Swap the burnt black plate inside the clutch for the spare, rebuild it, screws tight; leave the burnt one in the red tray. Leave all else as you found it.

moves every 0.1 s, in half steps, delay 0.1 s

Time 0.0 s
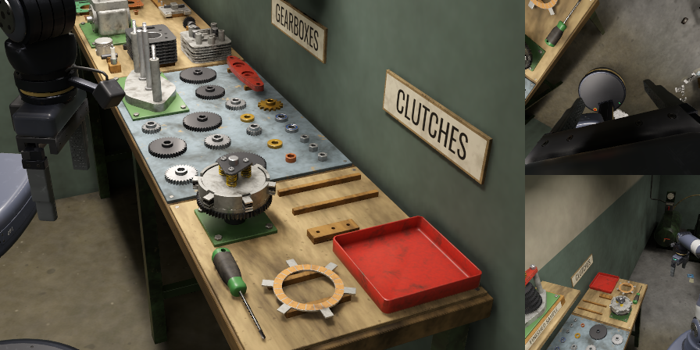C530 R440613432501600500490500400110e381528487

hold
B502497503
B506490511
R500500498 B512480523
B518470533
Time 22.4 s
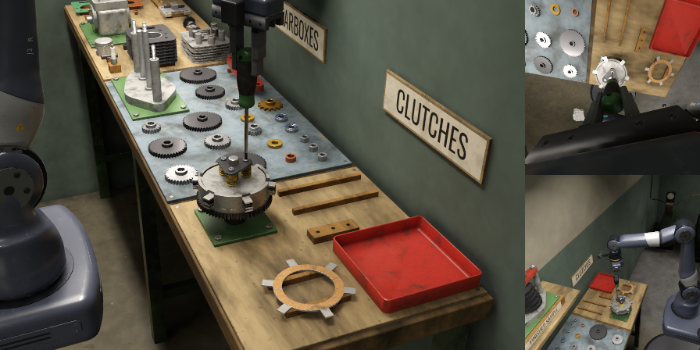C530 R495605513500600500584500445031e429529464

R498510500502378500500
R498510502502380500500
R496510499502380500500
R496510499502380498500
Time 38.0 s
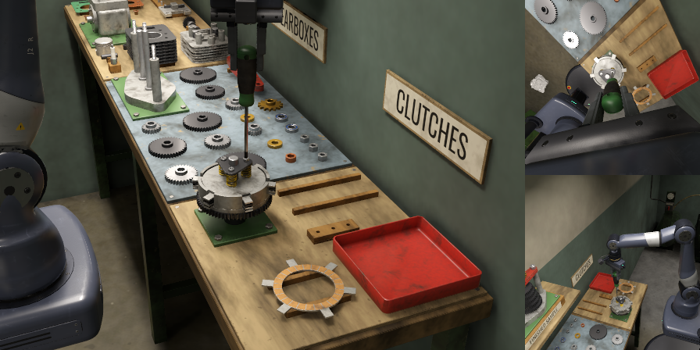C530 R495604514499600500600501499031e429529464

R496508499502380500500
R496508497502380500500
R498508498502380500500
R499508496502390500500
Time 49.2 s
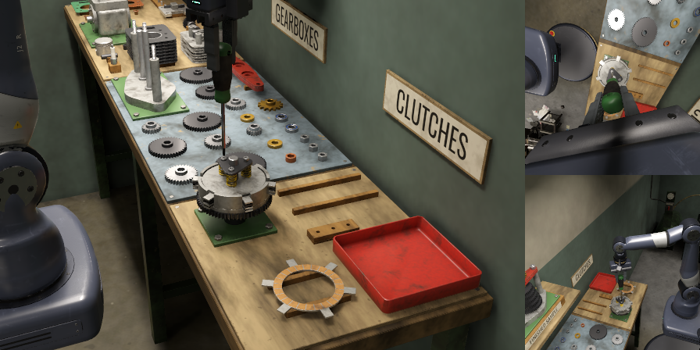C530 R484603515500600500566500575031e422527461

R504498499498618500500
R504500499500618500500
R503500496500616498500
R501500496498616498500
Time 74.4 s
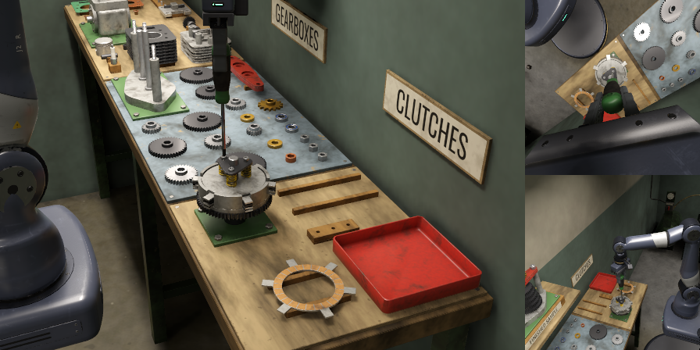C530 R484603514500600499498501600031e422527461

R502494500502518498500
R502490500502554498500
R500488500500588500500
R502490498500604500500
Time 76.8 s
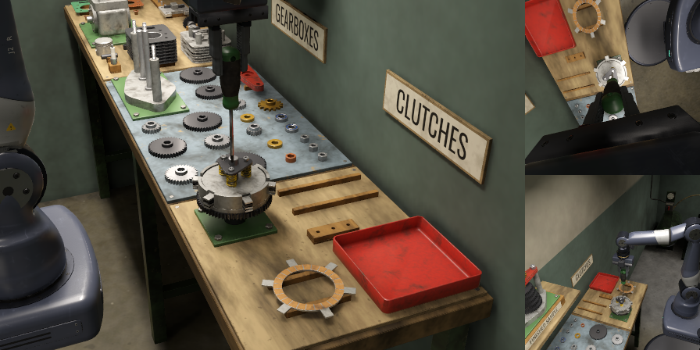C530 R488602504500600500405500468031e420527457

R498508500500602500500
R498512500500562498500
R498514498500514500500
R500508498500454500500
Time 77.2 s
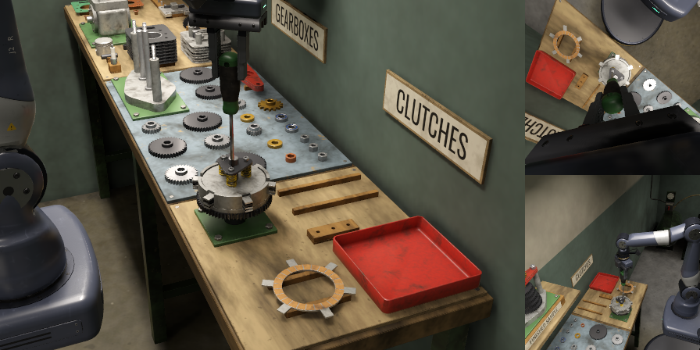C530 R488604505500600500403500525031e421527457

R502502498500406500500
R502502498500386500500
R504502499502380500500
R504500499502380500500
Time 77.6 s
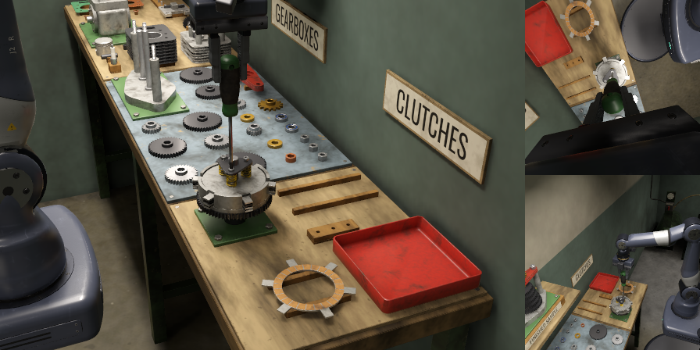C530 R488605505500600500409500459031e421527458

R502500498502382500500
R502500498502382498500
R502500500500380500500
R504500501500382500500
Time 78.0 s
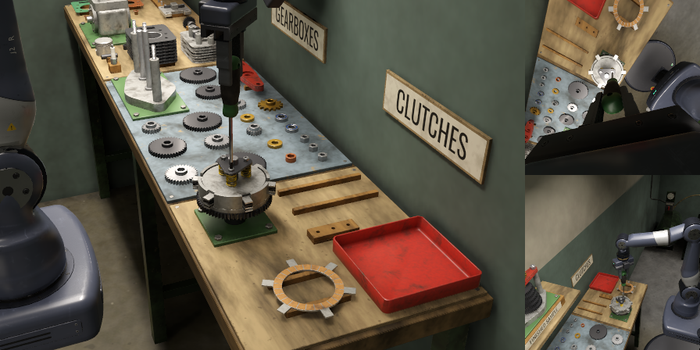C530 R488605504500600500475500403031e421527458

R502500500500380500500
R502500500502382500500
R500500500500380498500
R500500500500382498500
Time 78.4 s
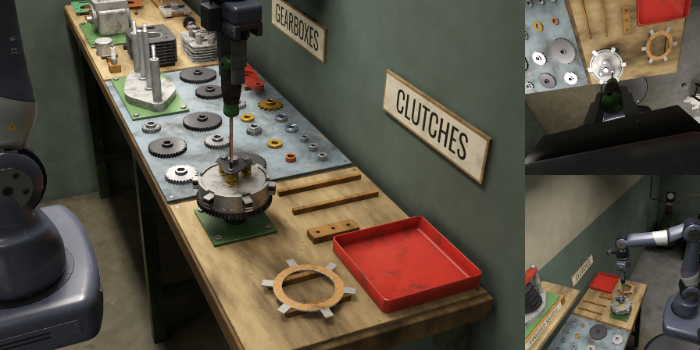C530 R489605505499600500560501420031e422527458

R500500500500380498500
R500500500500382500500
R500500500500382500500
R500500500500380498500
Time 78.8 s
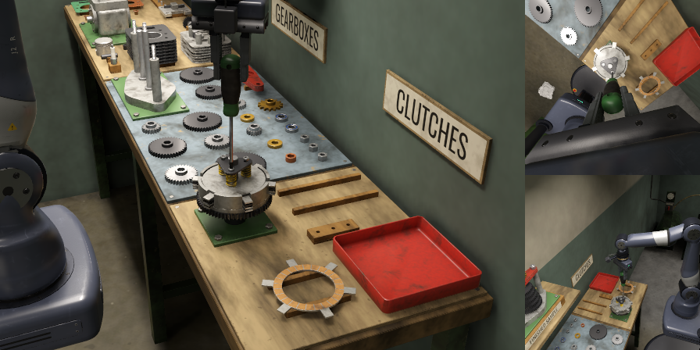C530 R488605505499600500600501496031e422527458

R498500500500380498500
R498500498500382498500
R500500498500382498500
R500500498500382500500
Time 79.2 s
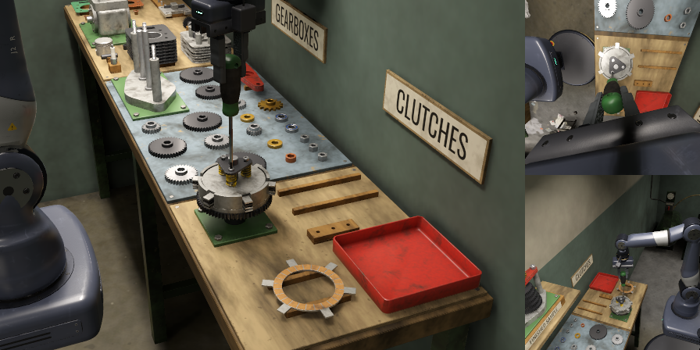C530 R488605505500600500565500576031e422527458

R500498498500392498500
R500492498500436498500
R500484498500494498500
R502486498500554498500
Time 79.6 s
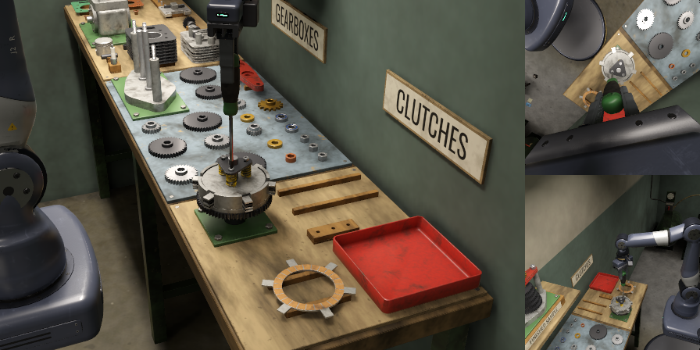C530 R488604505500600500511500599031e421527458

R502494500500596498500
R502498500500612500500
R500500498500616500500
R502500498500618500500
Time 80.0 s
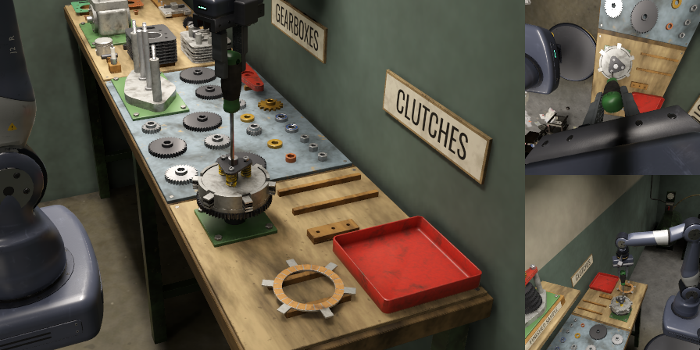C530 R488603506500600500573500569031e421527458

R502498498500616500500
R500498498500616500500
R501500496498618498500
R501500496498618498500
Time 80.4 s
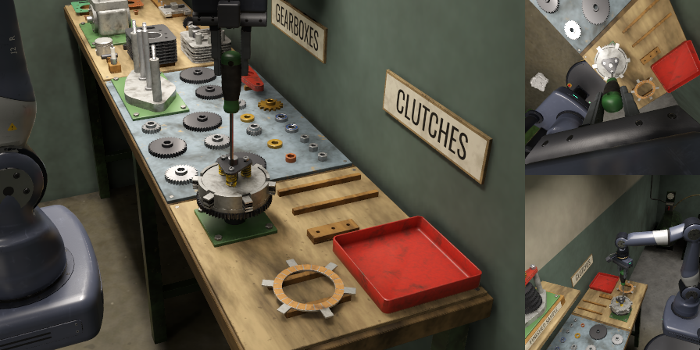C530 R489603505500600500599500487031e421527458

R501500496500616500500
R501498496500616500500
R501498496500618500500
R498500498500616498500
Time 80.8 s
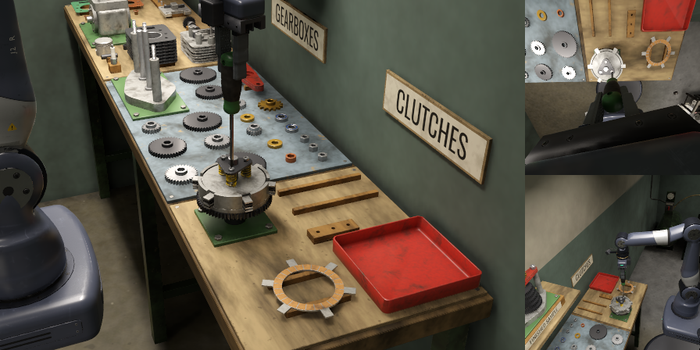C530 R489603505500600500553500415031e422527458

R498500498500616498500
R498498498500618500500
R499498496500616500500
R497500495500616498500
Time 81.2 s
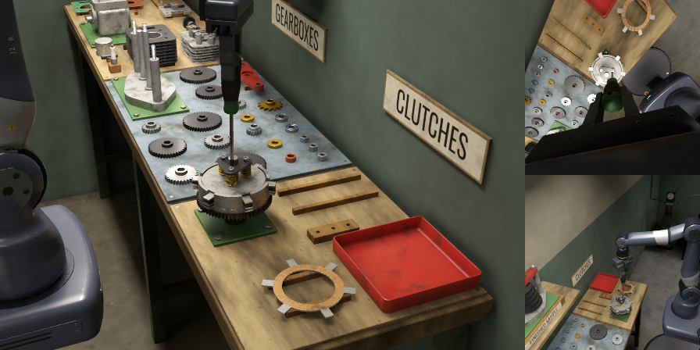C530 R489603505500600500468500405031e421527458

R496500497500616498500
R496498499500616500500
R498498500500608500500
R498498500500568500500
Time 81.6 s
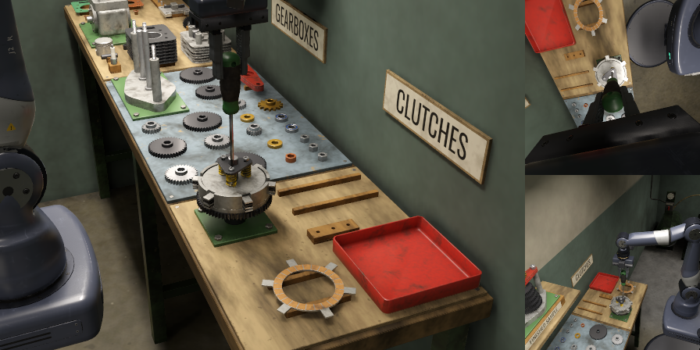C530 R488603504500600500407500463031e421527457

R500500498500524500500
R500500498
hold
R498498498500508500500
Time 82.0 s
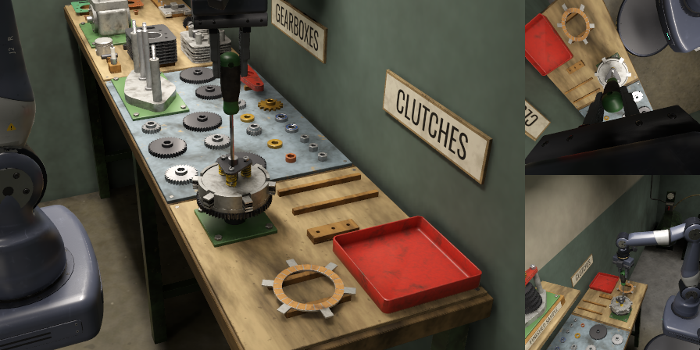C530 R488603504500600500401500483031e421527457

R498498500500550500500
R498498500500584500500
R500498500500564500500
hold
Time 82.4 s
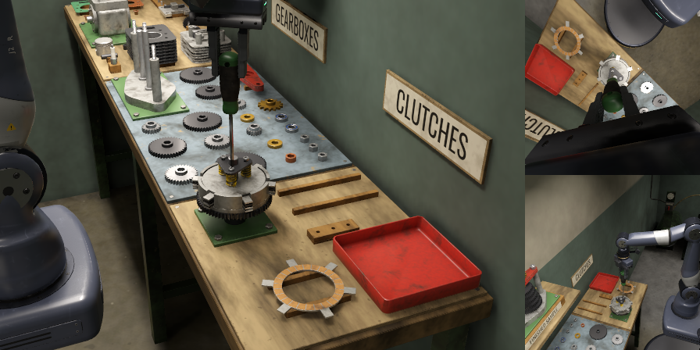C530 R488603505500600500403500522031e421527457

hold
hold
R496506497498500500500
R496512497498492500500
R498510498500450500500
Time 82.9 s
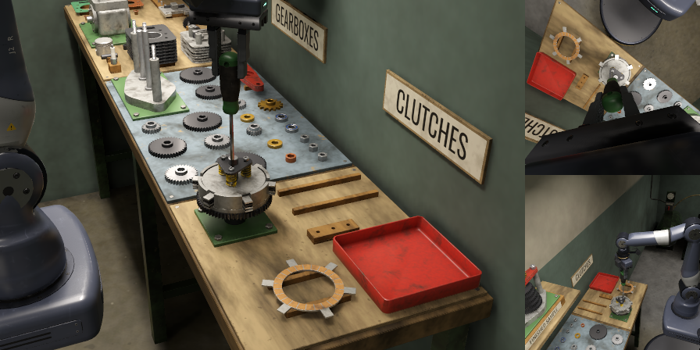C530 R488603505500600500404500527031e421527457

R501504496500406500500
R503504496500386500500
R505504497500382500500
R505504497500380502500
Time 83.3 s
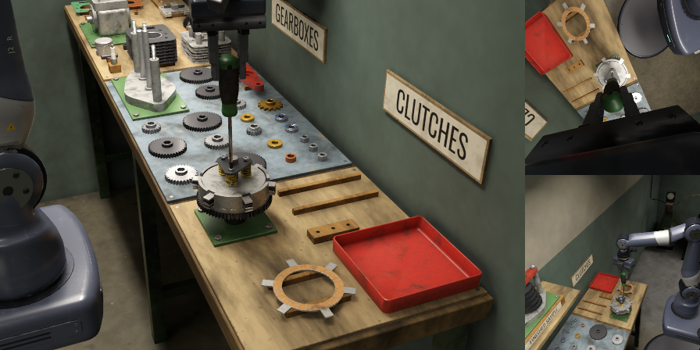C530 R488604504500600500405500470031e421527457

R504504499500380500500
R504504499500380500500
R504504499500382500500
R504504501500380500500
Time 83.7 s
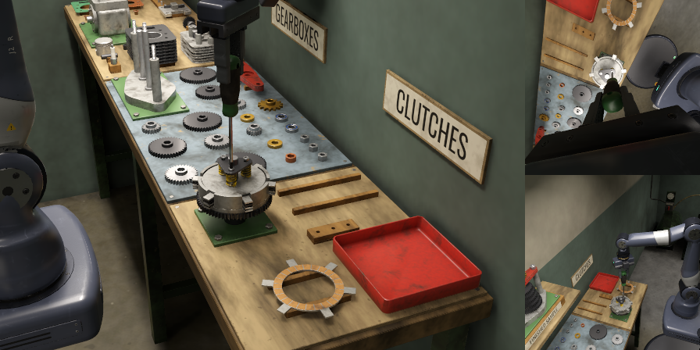C530 R488604504500600500464500407031e421527458

R504504501500380500500
R502504500500380500500
R502504500500380500500
R502504502500380500500
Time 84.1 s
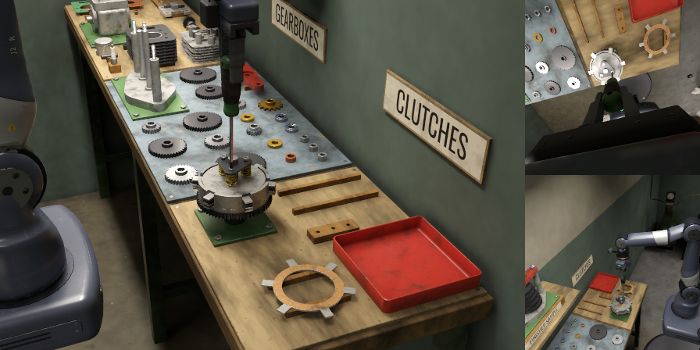C530 R489604505500600500540500408031e422527458

R502504502500380500500
R500504502500380500500
R498504502500380498500
R498504500500380498500
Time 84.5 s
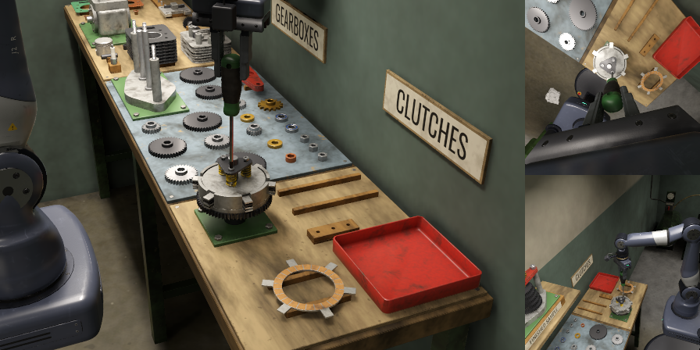C530 R489604506499600500599501485031e422527458

R498504500500380500500
R498504500500380500500
R498504498500380500500
R498504498502380500500
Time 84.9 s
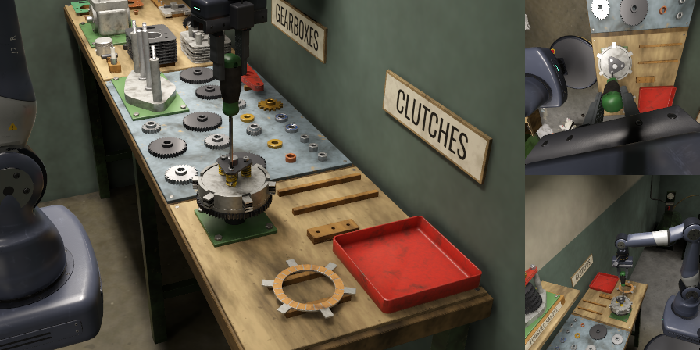C530 R488604506500600500574500567031e422527458

R498504498500388500500
R498496498500436498500
R500490498500494498500
R502488498500552498500
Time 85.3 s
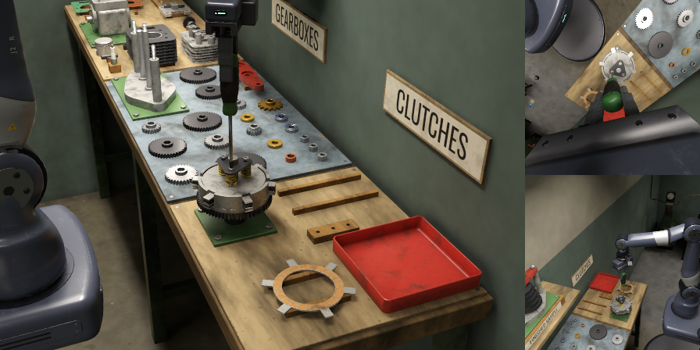C530 R487604506500600500511500599031e421527458

R504494501500596498500
R504498501500614500500
R504500499500616500500
R502500498500616498500
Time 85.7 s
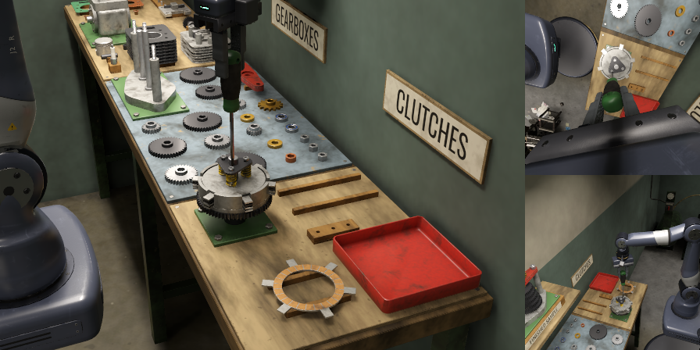C530 R488602506500600500566500576031e421527458

R502500498500618498500
R503498496500618500500
R503498496500616500500
R501500496500616500500
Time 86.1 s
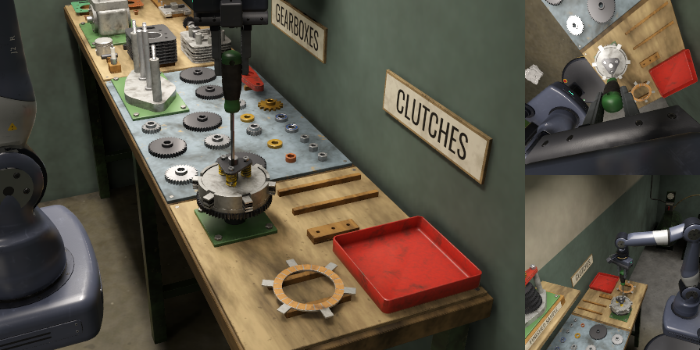C530 R489602506500600500600500498031e422527458

R501500494500618498500
R501500494498618498500
R499498496500616500500
R497498495500618500500
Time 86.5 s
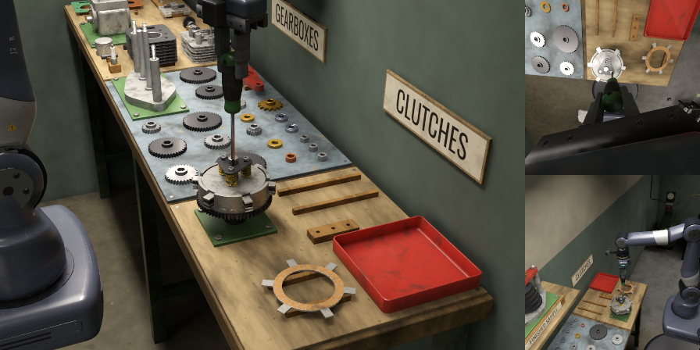C530 R489603505501600500562499422031e422527458

R497500495500618498500
R497500495500616498500
R496498497500616498500
R496498497500616500500
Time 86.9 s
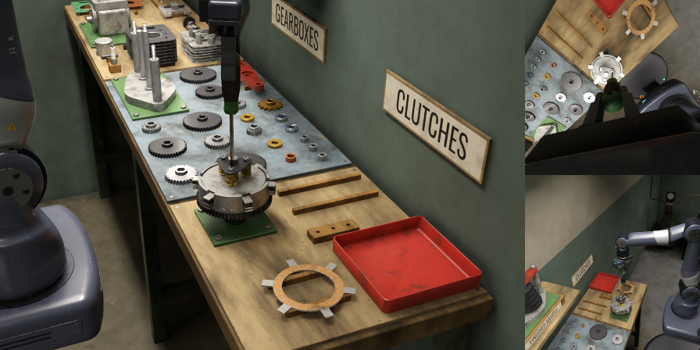C530 R489603504500600500479500402031e421527457

R496500497500618500500
R498500498500618498500
R496498499500618498500
R496498501500616500500
